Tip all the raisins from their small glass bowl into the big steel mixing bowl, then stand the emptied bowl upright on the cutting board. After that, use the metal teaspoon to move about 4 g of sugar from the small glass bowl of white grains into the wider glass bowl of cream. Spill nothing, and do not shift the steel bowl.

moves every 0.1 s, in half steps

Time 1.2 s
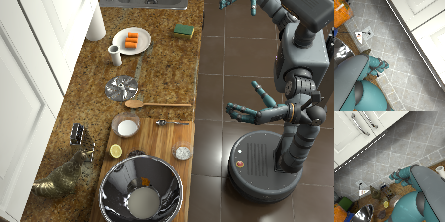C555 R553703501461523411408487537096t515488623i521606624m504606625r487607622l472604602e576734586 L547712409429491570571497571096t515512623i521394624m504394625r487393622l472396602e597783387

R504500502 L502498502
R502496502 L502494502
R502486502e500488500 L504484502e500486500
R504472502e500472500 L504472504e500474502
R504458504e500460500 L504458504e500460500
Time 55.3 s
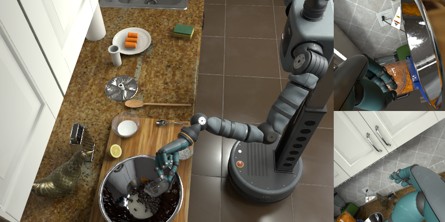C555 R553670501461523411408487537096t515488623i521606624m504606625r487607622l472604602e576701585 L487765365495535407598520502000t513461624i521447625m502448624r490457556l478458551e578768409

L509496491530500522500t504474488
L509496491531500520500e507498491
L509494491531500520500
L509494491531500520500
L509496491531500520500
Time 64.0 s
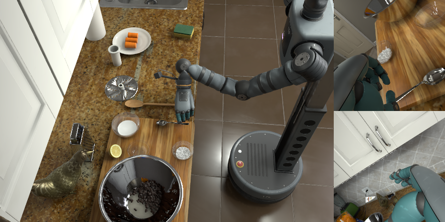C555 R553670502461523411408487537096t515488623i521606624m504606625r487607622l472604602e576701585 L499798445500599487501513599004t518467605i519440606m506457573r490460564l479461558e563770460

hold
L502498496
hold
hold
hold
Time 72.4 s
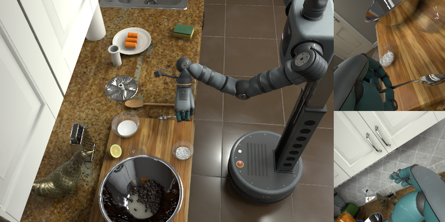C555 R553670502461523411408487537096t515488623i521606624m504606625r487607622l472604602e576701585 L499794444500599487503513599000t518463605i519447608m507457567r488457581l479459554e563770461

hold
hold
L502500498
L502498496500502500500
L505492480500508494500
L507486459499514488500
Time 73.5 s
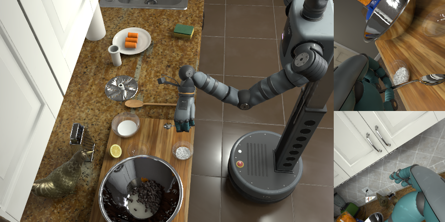C555 R553670501461523411408487537096t515488623i521606624m504606625r487607622l472604602e576701585 L502788427514597483527513595000t518463605i519447608m507457567r488457581l479459554e563772448

L520476435497524480500e503500460
L522476434497524480500
L524476436497524480500
L526476438497524480500e506502470
L528476440497524482500e507504486
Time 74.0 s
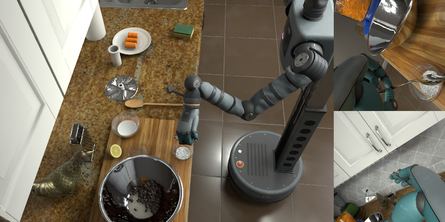C555 R553670501461523411408487537096t515488623i521606624m504606625r487607622l472604602e576701585 L508781409528593475550508586000t518463605i519447608m507457567r488457581l479459554e565772437

L528478442497524482500e507504491
L528486446495522482500e508506497
L522506464497514488500e509510509
L511524487
L504520500
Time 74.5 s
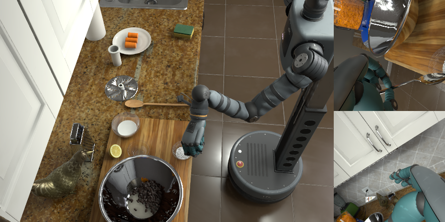C555 R553670501461523411408487537096t515488623i521606624m504606625r487607622l472604602e576701585 L514780396535588468565501576000t518463605i519447608m507457567r488457581l479459554e568775437

L502506502498500500500
hold
hold
hold
hold
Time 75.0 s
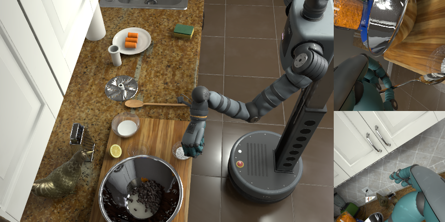C555 R553670501461523411408487537096t515488623i521606624m504606625r487607622l472604602e576701585 L514781396535588467566502576000t518463605i519447608m507457567r488457581l479459554e568775437

L502498504
hold
hold
hold
L504498502499512508500
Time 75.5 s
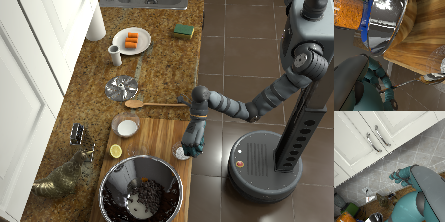C555 R553670501461523411408487537096t515488623i521606624m504606625r487607622l472604602e576701585 L514781396534588467566503575000t518463605i519447608m507457567r488457581l479459554e568775437

L504498502497524516500
L504498502497528520500
L504496502497530520500
L504496500497532520500
L504498500495532520500
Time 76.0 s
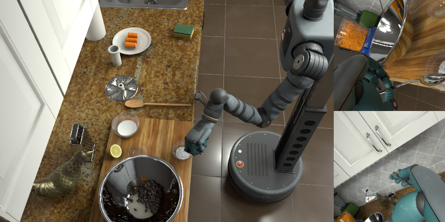C555 R553670501461523411408487536096t515488623i521606624m504606625r487607622l472604602e576701585 L514780396507590458583519553000t518463605i519447608m507457567r488457581l479459554e580782435

L504498500495530522500
L504500500497530522500
L504500500497532520500
L504500500495530520500
L504510500497526518500
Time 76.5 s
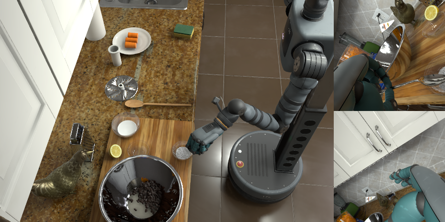C555 R553670501461523411408487536096t515488623i521606624m504606625r487607622l472604602e576701585 L513780396476587457589537527000t518463605i519447608m507457567r488457581l479459554e595788432

L504522500499520514500
L502528500499510508500
L502530500
L502526500
L502522500502500502500
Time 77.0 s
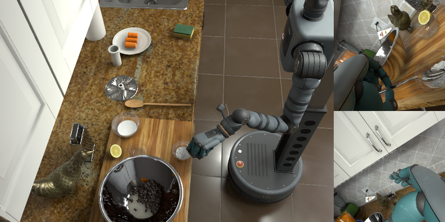C555 R553670501461523411408487537096t515488623i521606624m504606625r487607622l472604602e576701586 L513787396469586458589542521000t518463605i519447608m507457567r488457581l479459554e605789432

L500520498510498503500e507500491
L496518494518496507500e507496480
L493516490521498511500
L491514491519502515500
L489514493517506519500r500498503
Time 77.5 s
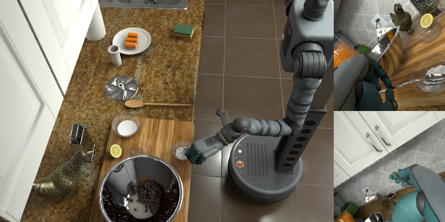C555 R553670501461523411408487537096t515488623i521606624m504606625r487607622l472604602e576701585 L510793394463588471585545528000t518463605i519447608m507457567r488457581l479459554e608789429

L489512493514510523500
L492512495508512526500r500498503
L494508494502514530500r500498503
L496504496496518532500r500498503
L498502498492518533500r500498503
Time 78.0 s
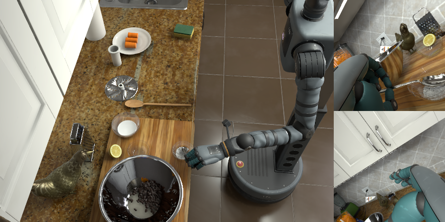C555 R553670501461523411408487537096t515488623i521606624m504606625r487607622l472604602e576701585 L506795393436575482573566518000t517463605i519447608m507457567r488454586l479459554e617787423

L498500498490518533500
L498500500490516533500
L498500498492516535500
L500500498492516535500
L500500498494514534500
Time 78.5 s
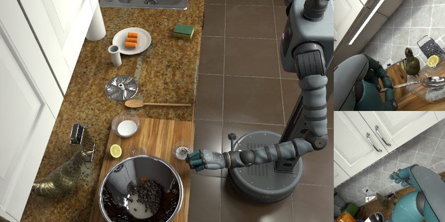C555 R553670501461523411408487537096t515488623i521606624m504606625r487607622l472604602e576701586 L505795392414550488550586503000t517463605i519447608m507457567r488453587l479459554e622776406

L500502500496514536500
L500502502496512536500
L504502502500510532500
L508504501516506523500
L512504503529500512500
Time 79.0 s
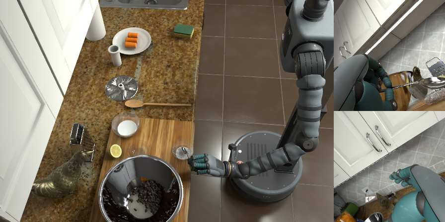C555 R553670501461523411408487537096t515488623i521606624m504606625r487607622l472604602e576701586 L505796392403526498525597505000t517463605i519447608m507457567r488453587l479459554e613776405

L514494503528498506500
L512480501522498503500
L508470501512498501500
L506466502506500500500
L504464500
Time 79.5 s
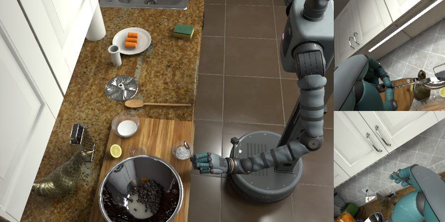C555 R553670501461523411408487537096t515488623i521606624m504606625r487607622l472604602e576701586 L507790392403524500524595520000t517463605i519447608m507457567r488453587l479459554e617776406

L504462500502500500500
L506462502
L506462502
L504462502502500500500
L504462502504500500500
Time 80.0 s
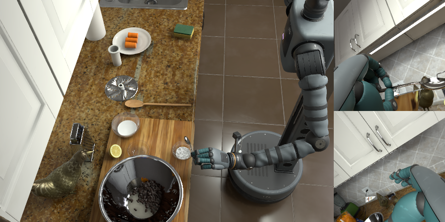C555 R553670501461523411408487537096t515488623i521606624m504606625r487607622l472604602e576701585 L507780392403525501524595522000t517463605i519447608m507457567r488453587l479459554e622774404

L504462502
L506464502
L506464502502500500500
L504464502504500500500
L504466502
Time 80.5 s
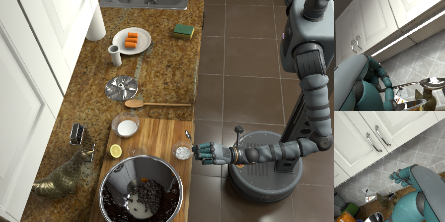C555 R553670501461523411408487537096t515488623i521606624m504606625r487607622l472604602e576701585 L508770392403525501525594524000t517463605i519447608m507457567r488453587l479459554e625774404

L504470502
L504480502502498500500
hold
L502498502500500502500
hold
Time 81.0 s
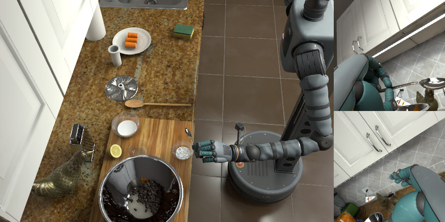C555 R553670501461523411408487537096t515488623i521606624m504606625r487607622l472604602e576701586 L508767392403525501524594525000t517463605i519447608m507457567r488453587l479459554e626774405

hold
Lr500502500
hold
Lr500502500
Lr500502500
